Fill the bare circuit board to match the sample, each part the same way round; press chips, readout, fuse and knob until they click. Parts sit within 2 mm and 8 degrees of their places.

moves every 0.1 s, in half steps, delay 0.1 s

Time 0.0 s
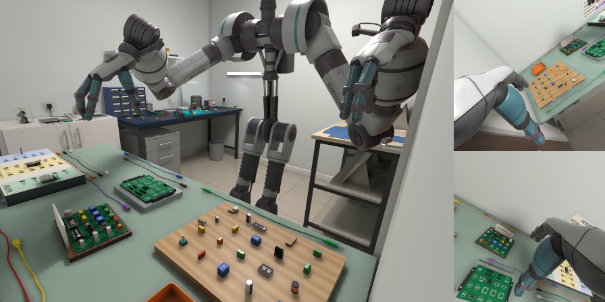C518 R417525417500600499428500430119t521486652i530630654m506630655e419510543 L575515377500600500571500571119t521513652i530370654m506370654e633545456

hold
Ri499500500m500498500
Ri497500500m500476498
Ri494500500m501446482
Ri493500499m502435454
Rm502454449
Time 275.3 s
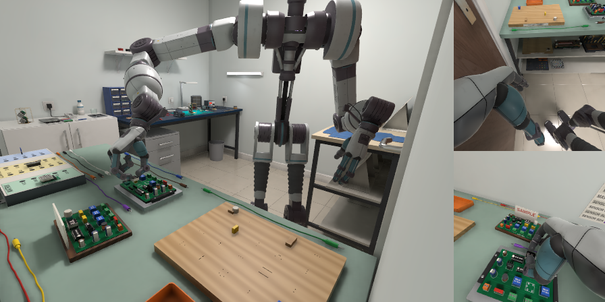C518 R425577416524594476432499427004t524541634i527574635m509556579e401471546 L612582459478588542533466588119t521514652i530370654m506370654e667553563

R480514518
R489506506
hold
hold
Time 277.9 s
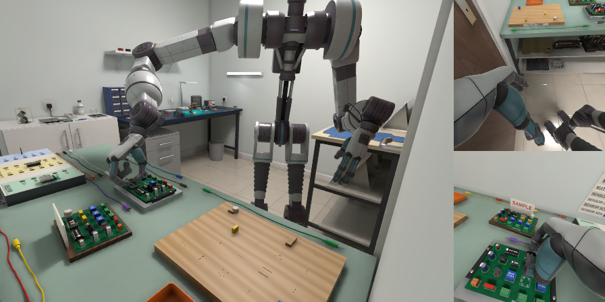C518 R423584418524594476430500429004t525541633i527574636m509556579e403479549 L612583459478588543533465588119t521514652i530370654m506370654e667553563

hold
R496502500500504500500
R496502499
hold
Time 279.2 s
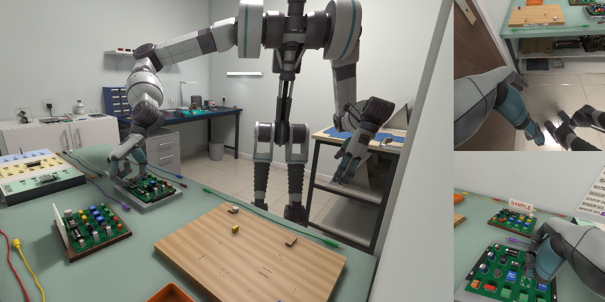C518 R423584418524594475428500431004t525541633i527574636m509556579e404481549 L612583459478588543533465588119t521514652i530370654m506370654e667553563

R503502499
hold
hold
R500504500
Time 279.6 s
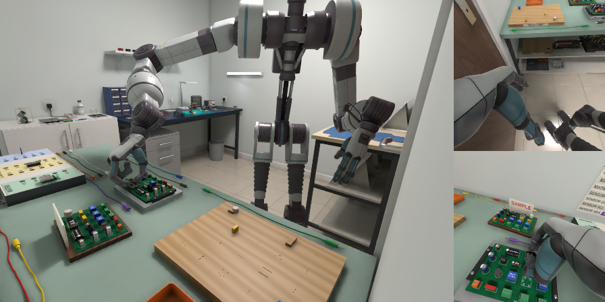C518 R424584418524594475428500431004t524541633i527575636m509556579e404481550 L612583459478588543533465588119t521514652i530370654m506370654e667553563

hold
hold
R500502500e498494495
R500500500
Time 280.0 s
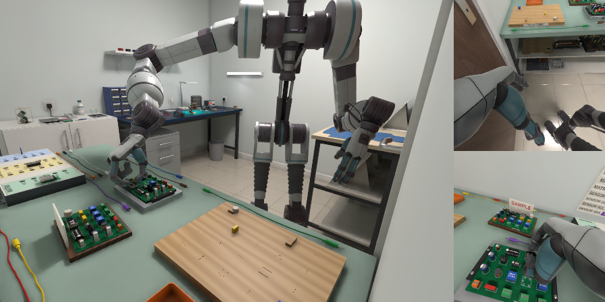C518 R424584418524594475428500431004t524541633i527575636m509556579e404480549 L612583459478588543533465588119t521514652i530370654m506370654e667553563

hold
R503498497
hold
R503500497
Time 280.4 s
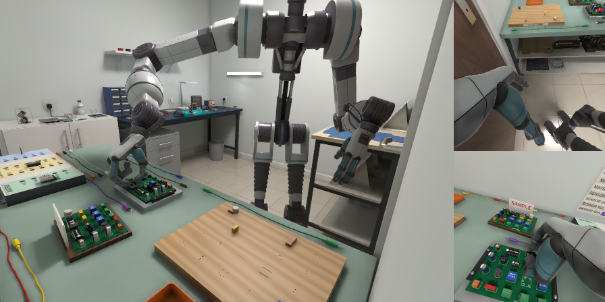C518 R424584418524594475428500430004t524541633i527575636m509556579e404480549 L612583459478588543533465588119t521514652i530370654m506370654e667553563

hold
hold
hold
hold
R500504500
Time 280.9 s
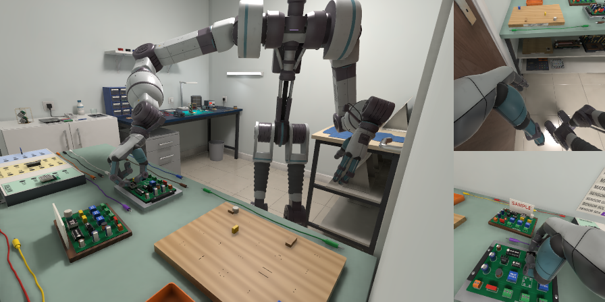C518 R424584417524594475428500431004t524541633i527575636m509556579e404480549 L612583459478588543533465588119t521514652i530370654m506370654e667553563

Rt502511495i502489494
hold
hold
R500502500t501508497i501492496
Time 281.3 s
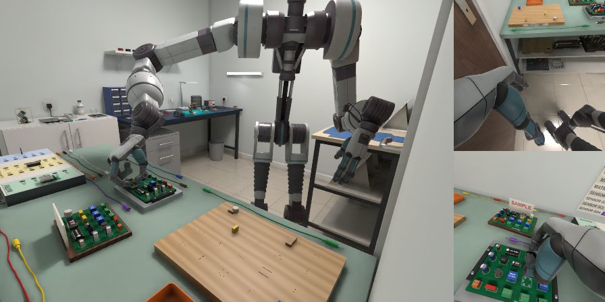C518 R424584418524594475428500431004t524541633i526575636m509556579e404480549 L612583459478588543533465588119t521514652i530370654m506370654e667553563

R499504502t500503499i500497499
Rt500499500i500501500
R500502500
Rt500498500i500502500
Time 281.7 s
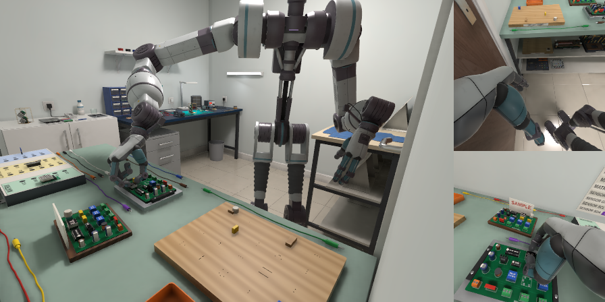C518 R424585418524594475428500430005t524541633i526575636m509556579e404481549 L612583459478588543533465588119t521514652i530370654m506370654e667553563

Rt500497500i500503500m500499502
Rt500498500i500503499m500499507
Ri500501499m500500507
R500498500m500500507
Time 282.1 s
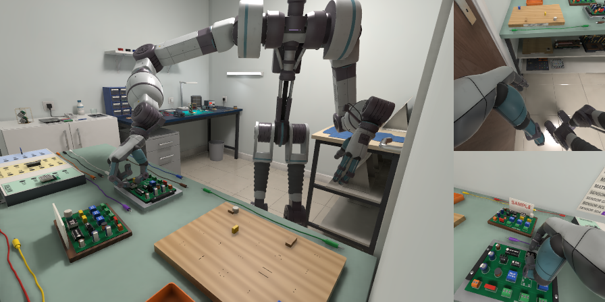C518 R424585418524594475428500431008t524538633i526578635m509555585e404481549 L612583459478588543533465588119t521514652i530370654m506370654e667553563

R500494500m500500507
R500492500m500499506
R500490500t500502500i500498500m500499504
R500492500t500505500i500495500
